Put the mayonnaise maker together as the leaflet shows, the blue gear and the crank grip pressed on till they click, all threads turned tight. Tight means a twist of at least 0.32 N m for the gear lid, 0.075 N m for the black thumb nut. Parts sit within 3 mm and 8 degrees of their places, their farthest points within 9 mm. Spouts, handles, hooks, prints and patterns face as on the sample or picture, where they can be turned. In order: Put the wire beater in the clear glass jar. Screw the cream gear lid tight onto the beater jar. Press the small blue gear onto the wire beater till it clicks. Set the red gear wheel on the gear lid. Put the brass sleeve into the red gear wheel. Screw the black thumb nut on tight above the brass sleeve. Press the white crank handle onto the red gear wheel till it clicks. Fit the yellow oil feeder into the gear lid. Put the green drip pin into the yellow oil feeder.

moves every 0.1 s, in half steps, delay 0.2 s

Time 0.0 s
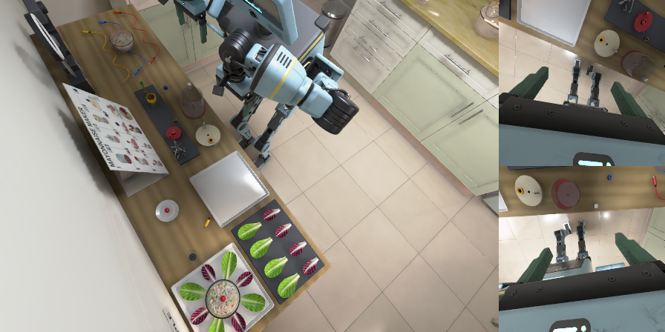C567 R460658446500600501428499569110e421631505 L499662374500600500428500570110e569629347

hold
R498496493 L516500484
R496492482 L541500461
R494502456 L558500446
R491518427500500500460 L562500441
R485534408500500500460e503504434 L560502442e563522488
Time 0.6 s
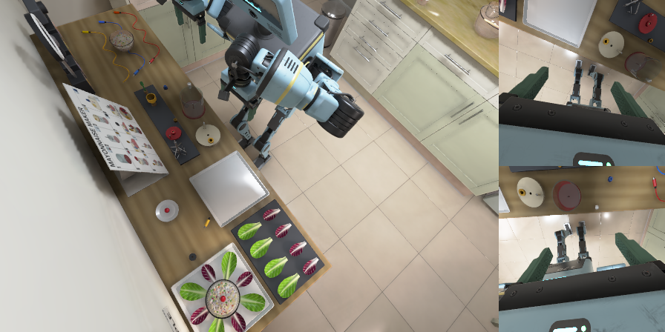C567 R460657443500600501428500570110e421631504 L505662369500600499428500570110e573630345

R480544403500500500460e505508430 L558500441e564520492
R482548403500500500460e505516428 L543498460
R484552404499500502460e507520429 L520500484
R481554405497500501470e511520430
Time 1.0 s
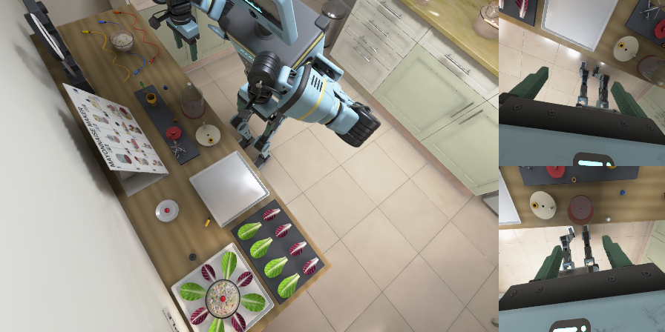C567 R456665424500600501428499569062e421632490 L518662356499600500428500570110e587636341

R481556405 L498500499
R483556406
R483558406
R483558408
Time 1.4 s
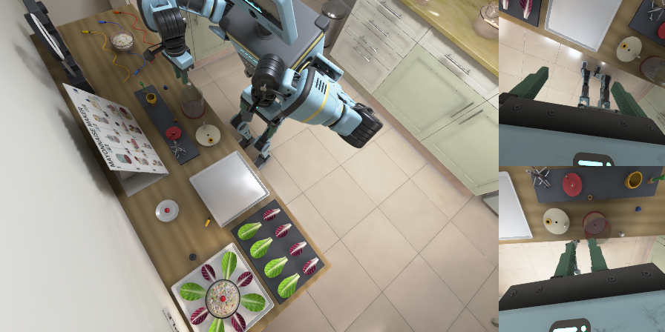C567 R453675406500600501428499569025e423637474 L519662355500600500428500570110e590637341

R483560408
R485560408
R485562408
R485564415
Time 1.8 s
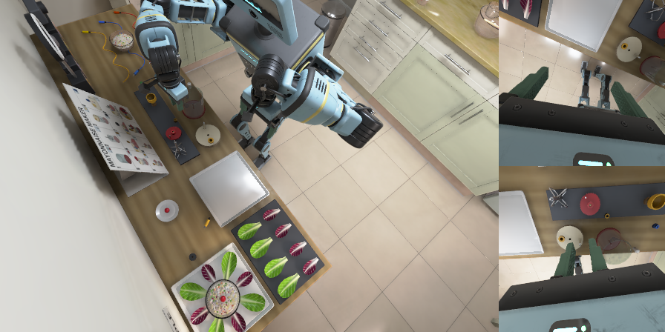C567 R449688385500600501428499569025e428645458 L519662355500600500428500570110e590637341

R486562422
R489554439
R492540461499502502500
R496522482
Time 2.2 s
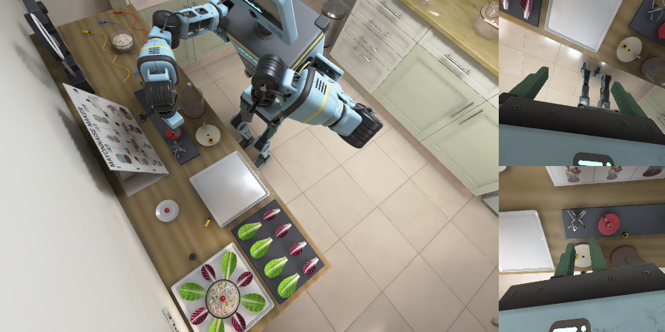C567 R446702367500600501428500569025e438654442 L519662355500600500428500570110e590637341

hold
hold
hold
R500512500500498500500
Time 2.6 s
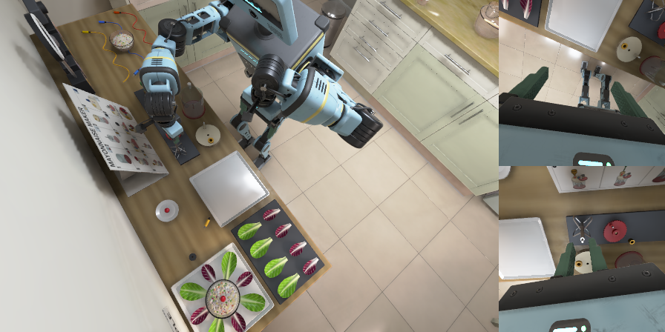C567 R445708361500600501428499570025e443658438 L519662355500600500428500570110e590637341

R499526502
R497536501
R497538501
R500536500e496510501
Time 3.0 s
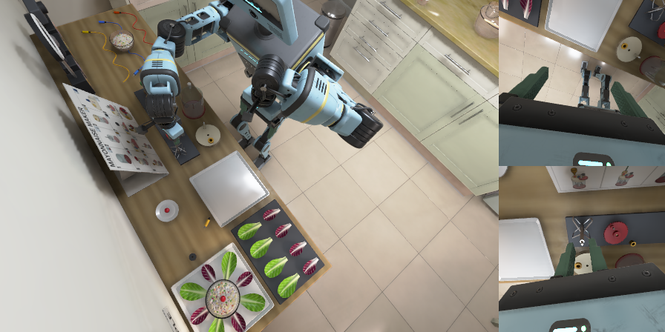C567 R445711362500600501428499569025e442659438 L519662355500600500428500570110e590637341

R500530500
R500524500
R500516500
hold
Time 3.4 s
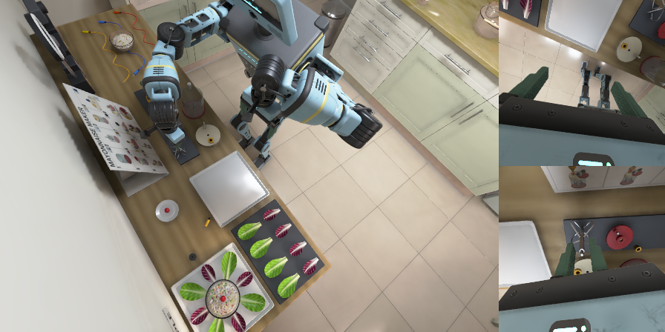C567 R445719362500600501428499569025e441662438 L519662355500600500428500570110e589637341

hold
R500500500500500500475
hold
hold
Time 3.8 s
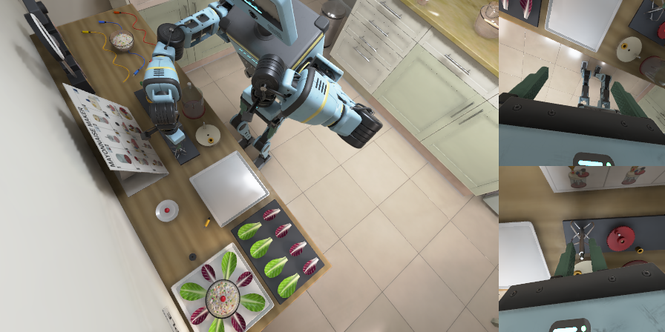C567 R445720362500600501428499569025e440663438 L519662355500600500428500570110e589637341

hold
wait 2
R500492500
R500480500
R500460500
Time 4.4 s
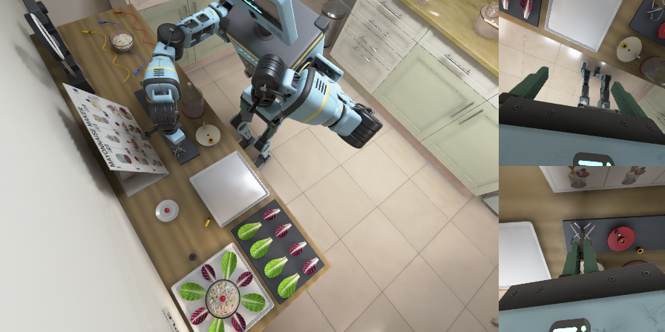C567 R445720362500600501428499569007e440663438 L519662355500600500428500570110e589637341

R503444505500502500500
R506434532500512500500
R509434562500524500500
R508444583500530500500
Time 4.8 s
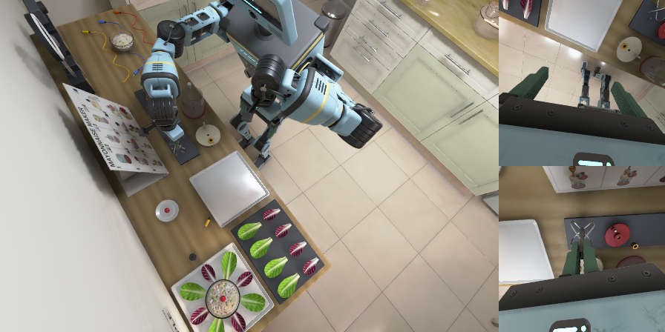C567 R445712362500600501428499570007e441659439 L519662355500600500428500570110e589637341

R510454594501530498500
R513464597501530498500
R514468602500532500500e455464584
R513472604500532500500
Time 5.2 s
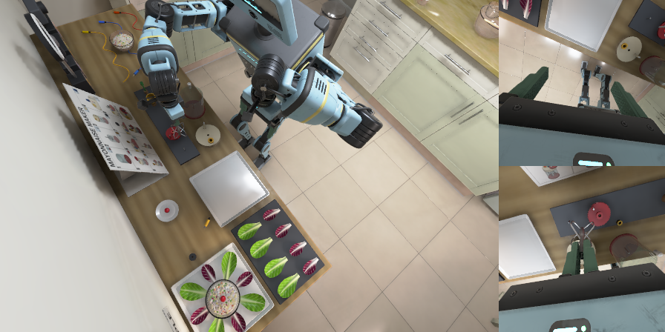C567 R447700378500600500443499582007e430650453 L519662355500600500428500570110e589637341

R513476604501530498500
R513482604503530499500
R515484600503530499500
R514492589500526500500e483486575
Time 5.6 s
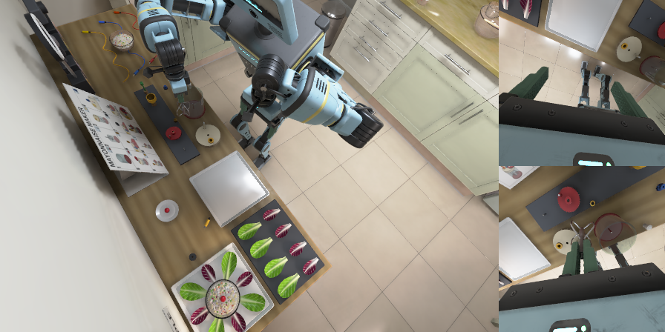C567 R450693401499600500464500593007e421644472 L519662355500600500428500570110e590637341

R510500575500522500500e488488566
R506506551503516499500
R502510524503510499500
R501510509
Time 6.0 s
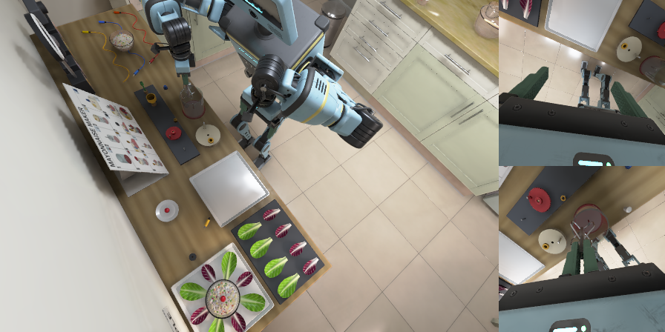C567 R453691420499600500483500599007e417641488 L519662355500600500428500570110e590637341

hold
hold
hold
R502520501
R503542503
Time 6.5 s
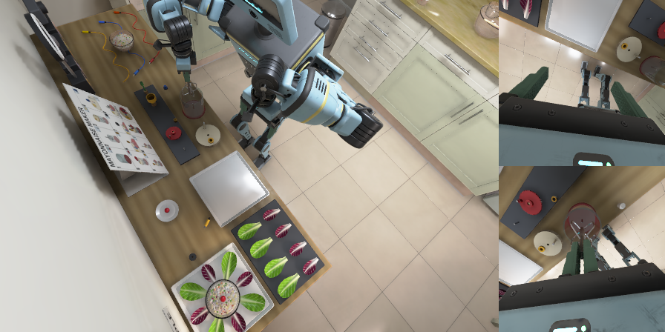C567 R453693423499600501487499599008e416641490 L519662355500600500428500570110e590637341

R501558503
R500566500498500499500
R500570500
R500568500e491528495
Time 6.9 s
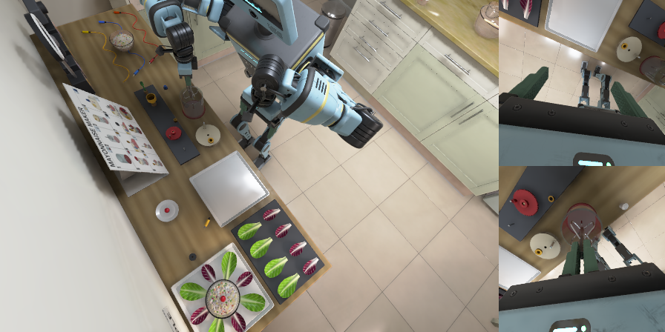C567 R454701424499600501487499599008e415645490 L519662355500600500428500570110e590637341

R498558499e497520490
R500548500
R500536500
R500522500
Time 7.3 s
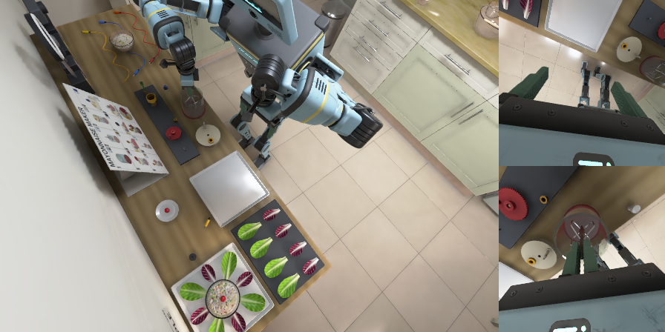C567 R454715424500600500487500599008e413651488 L519662355500600500428500570110e590637341

R500510500
hold
hold
hold
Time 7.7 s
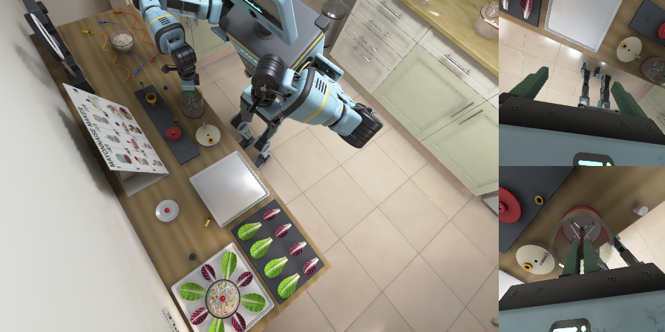C567 R454720424500600500487500599008e412654488 L519662355500600500428500570110e590637341

R500502500500500500515
hold
hold
hold
R500494500
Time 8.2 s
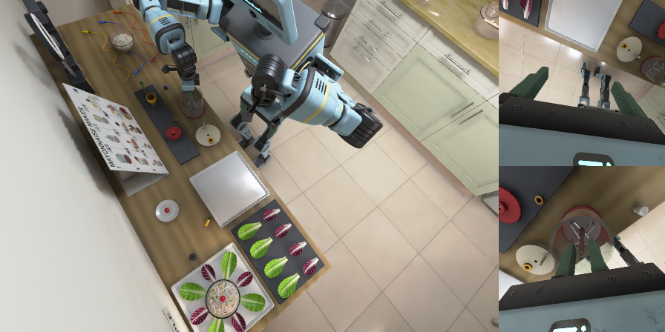C567 R454721424500600500487500599023e412654488 L519662355500600500428500570110e590637341

R500484500
R498466499
R500444500
R509436486500496500500e514464490
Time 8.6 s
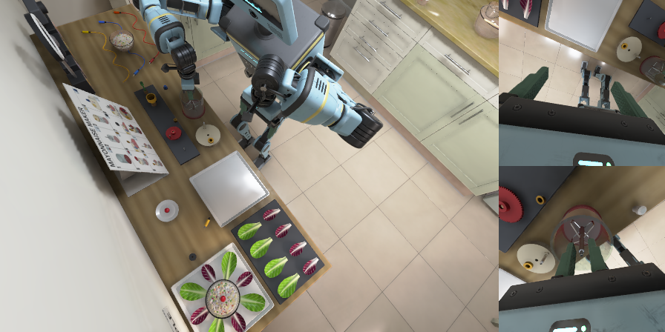C567 R454718424500600500487500599023e413653488 L519662355500600500428500570110e590637341

R525448458500488500500
R538472433502482501500
R546498421502482501500
R547516417500482500540e535506410
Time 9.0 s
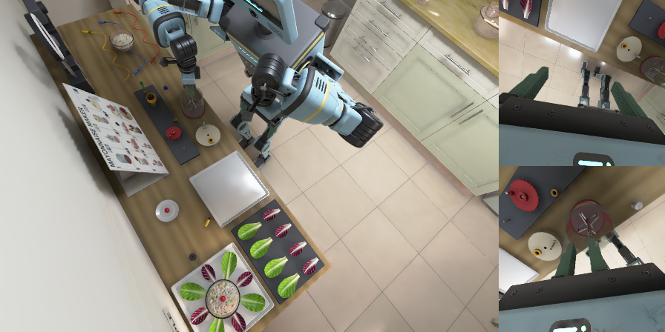C567 R456707420500600500483500599023e415647485 L519662355500600499428500570110e590636341

R544528420498482499540e539508416
R543538424498482499540
R541548427500482500540
R534556438500484500540
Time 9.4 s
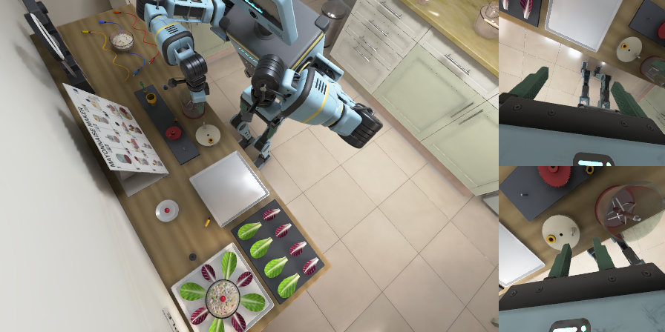C567 R467710400500600501468499595045e423648465 L519662355500600500428500570110e590637341

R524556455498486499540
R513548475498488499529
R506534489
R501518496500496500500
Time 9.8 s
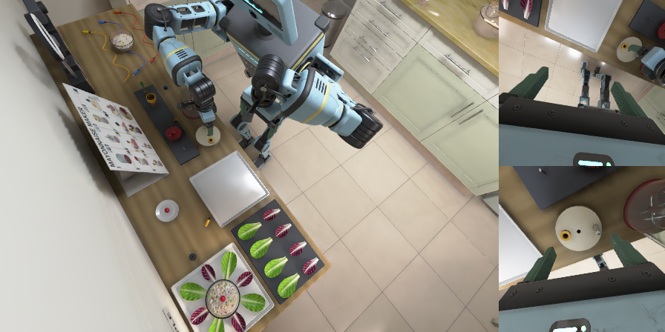C567 R474722388500600501457499590103e430655451 L519662355500600500428500570110e590637341

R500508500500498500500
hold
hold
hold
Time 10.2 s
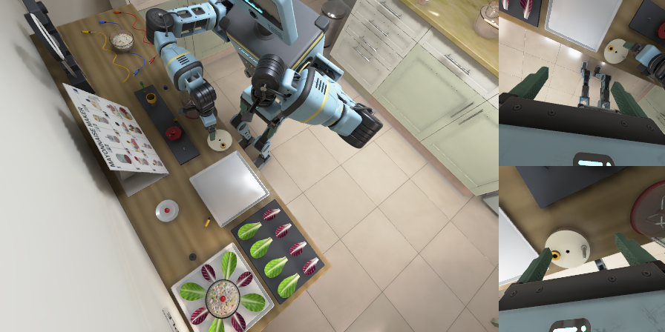C567 R474726387500600501454500589110e430658449 L519662355500600500428500570110e590637341

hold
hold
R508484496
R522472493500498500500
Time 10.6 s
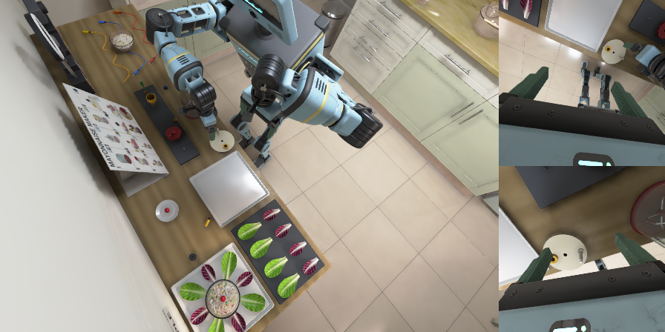C567 R474726387500600501454500589110e430658449 L519662355500600500428500570110e590637341

R553480480500494500500
R578498469500492500500
R566516474e546502458
R539524484500496500500
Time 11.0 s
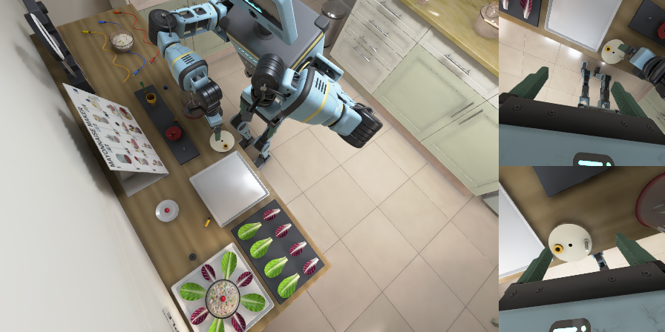C567 R482722384500600500452500588110e434656446 L519662355500600500428500570110e590637341

R515516494
R504506499
hold
hold
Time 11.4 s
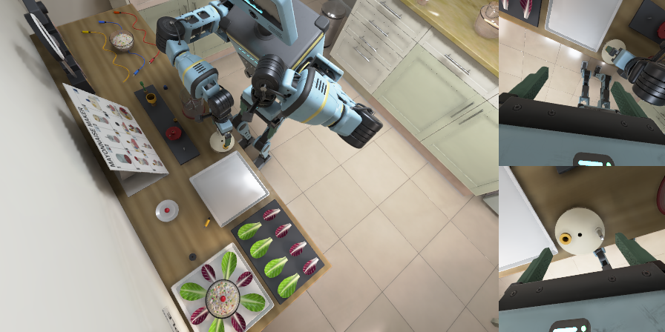C567 R489725381500600501450499586110e441657439 L519662355500600500428500570110e589637341

R503514499
R505528497
R504538499
R503544499
R500544500
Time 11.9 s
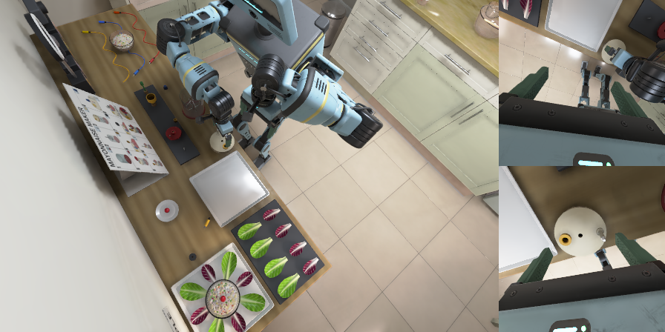C567 R490728381500600501450500586110e441659438 L519662355500600500428500570110e590637341

R500536500
R500526500
R500516500
R500508500
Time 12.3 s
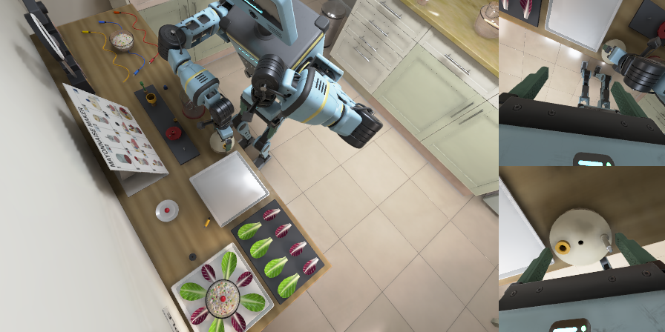C567 R490737381500600501450500586110e441664437 L519662355500600500428500570110e590637341

hold
hold
R500502500499500502460
R500502500499500502460
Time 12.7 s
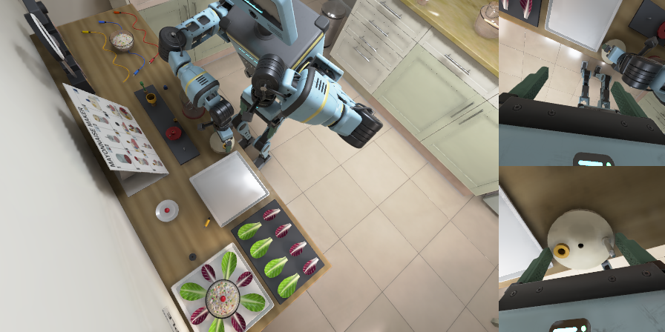C567 R490739381500600500450500586110e441665437 L519662355500600500428500570110e590637341

R500502500500500500460
R500502500502500501490
R500502500502500501490
R500504500500500500460
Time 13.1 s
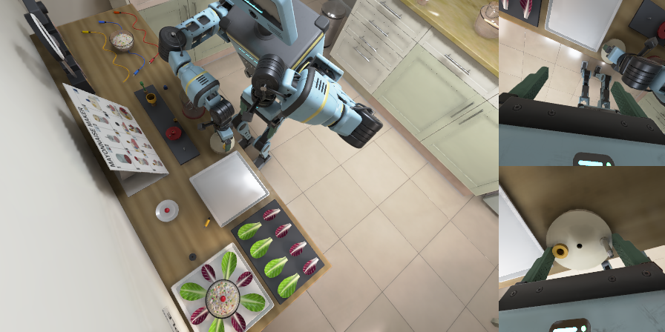C567 R490739381500600500450500586099e441665437 L519662355500600500428500570110e590637341

R500502500500500500490
R500502500500500500490
R500502500500500500490
hold
hold
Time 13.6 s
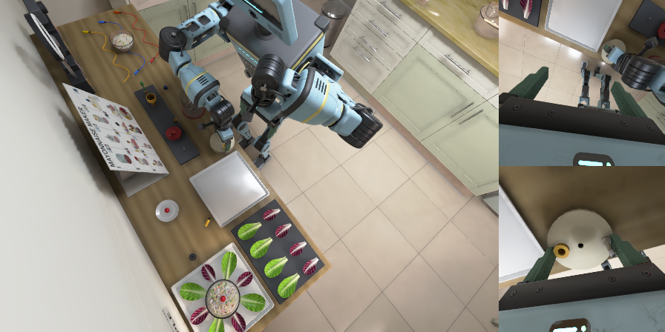C567 R490739381500600500450499586095e442665437 L519662355500600500428500570110e589637341

R499488502
R497470503500502500500
R487444514498504499500
R475424530500504500500
R462418544500506500500
R454420556501506498500e454450560
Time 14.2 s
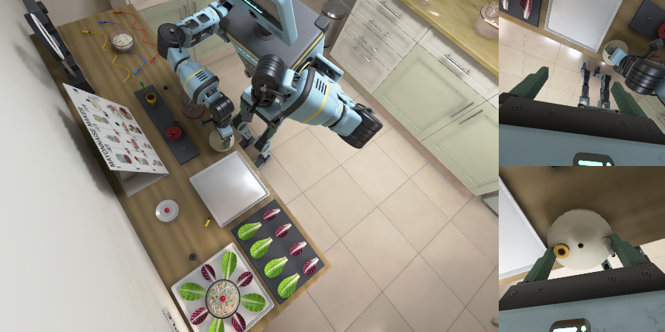C567 R490735381500600500451500587095e440662439 L519662355500600500428500570110e590637341

R447428562501506498500e450452572
R443434567502508501500
R440438571502508501500
R437446574502506501500
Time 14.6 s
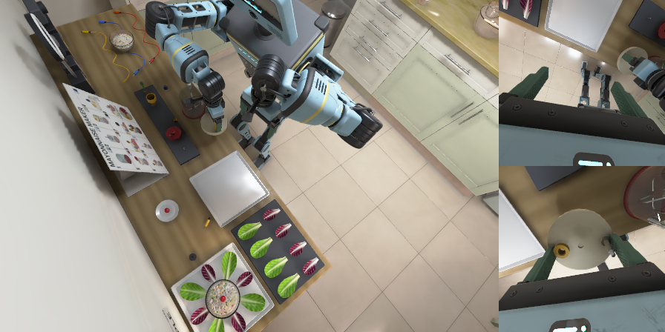C567 R479716394500600500455500589095e430651452 L519662355500600500428500570110e590637341

R436452576500506500500
R434460577500506500500e463486597
R434478575502506501500e468494595
R441498567502506501500e472510583
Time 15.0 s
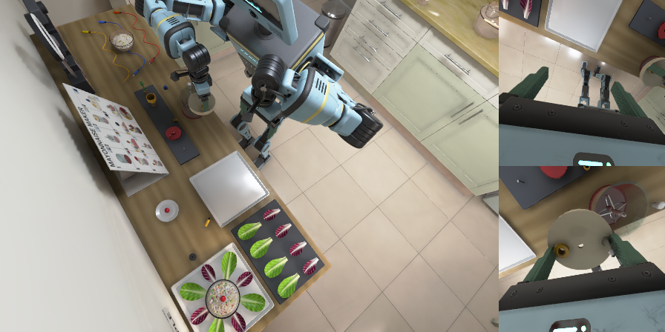C567 R466704410500600500460500591095e420646471 L519662355500600500428500570110e590637341

R462514544e481514555
R483522520500502500500
R494516504
R499506502502502501500
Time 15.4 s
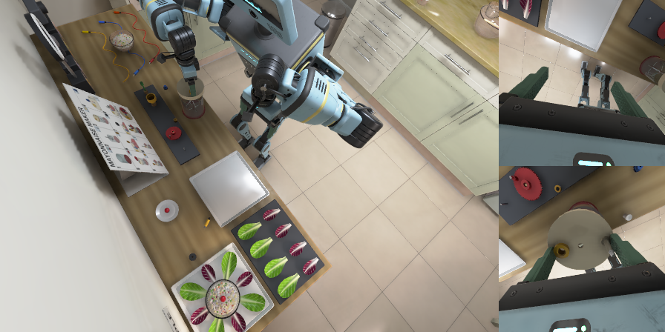C567 R455702424500600500463500593095e414647489 L519662355500600500428500570110e590637341

R500500500
R500498500500500500500
R500500500
R500510500
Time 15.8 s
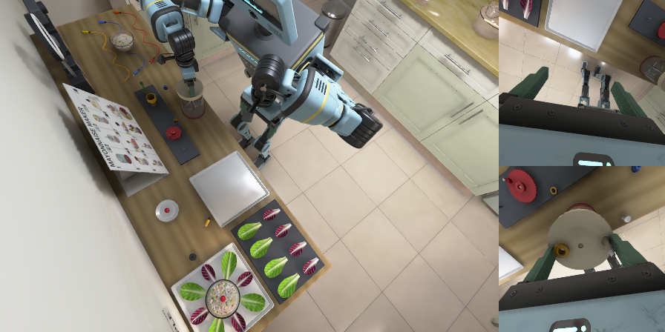C567 R454705424499600501464499593095e414648489 L519662355500600500428500570110e590637341

R502520501500498500500
R502528501
R500532500
R500530500
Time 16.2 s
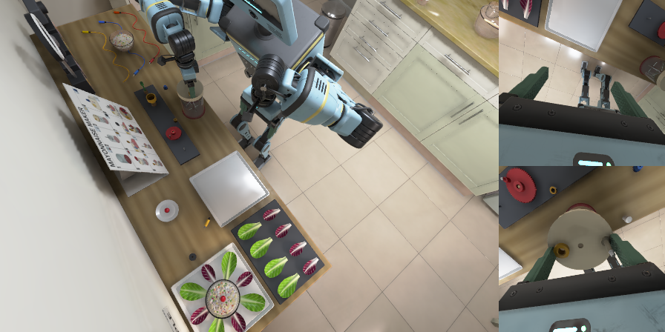C567 R454706424499600500464499593095e414649489 L519662355500600500428500570110e589637341

R498526499
R500518500
R500512500
hold
